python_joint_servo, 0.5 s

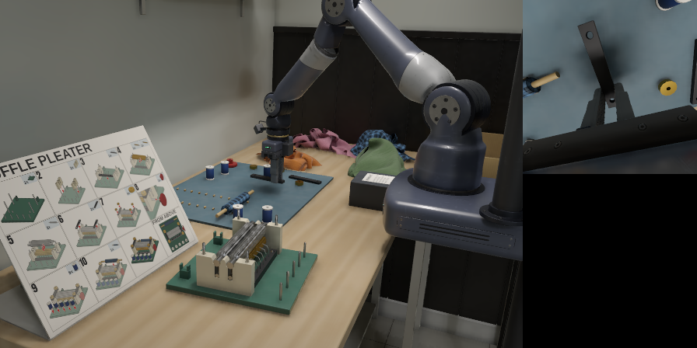R joints 19 60 77 0 43 -13, 540 -162 52, 0 0 -100, -10 -99 0, 17. Torso joints 578. Base. Camera 5 1119 510, 40 -87 -31, -91 -42 2
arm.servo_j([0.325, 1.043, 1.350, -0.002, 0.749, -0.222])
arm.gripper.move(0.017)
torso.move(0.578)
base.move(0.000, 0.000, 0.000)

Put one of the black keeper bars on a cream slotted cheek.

arm.servo_j([0.045, 0.862, 1.623, -0.001, 0.665, -0.003])
arm.gripper.move(0.010)
